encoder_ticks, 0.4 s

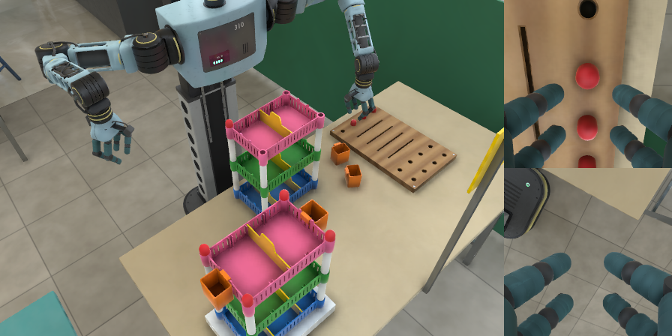R joints 92 125 -77 135 100 -101 68, 234 -447 326, 0 0 -100, 55 -84 0, 23, tips 19 -20 131, 19 20 131, -19 20 131, -19 -20 131. L joints 78 100 -120 114 72 -51 26, 274 458 53, 0 0 -100, -100 -10 0, 35, tips 19 26 131, 19 -26 131, -19 -26 131, -19 26 131. Torso joints 735. Base. Camera 1152 -543 1144, -59 34 -74, 54 84 -5
3095,3469,1173,3583,3186,897,2817,23,19,-20,131,19,20,131,-19,20,131,-19,-20,131,2938,3181,678,3341,2867,1465,2340,35,19,26,131,19,-26,131,-19,-26,131,-19,26,131,735,0,0,2048

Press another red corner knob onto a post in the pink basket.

3095,3469,1173,3583,3185,897,2817,24,19,-20,131,19,20,131,-19,20,131,-19,-20,131,2908,3121,644,3289,2859,1533,2366,35,19,26,130,19,-26,131,-19,-25,130,-19,26,131,735,0,0,2048
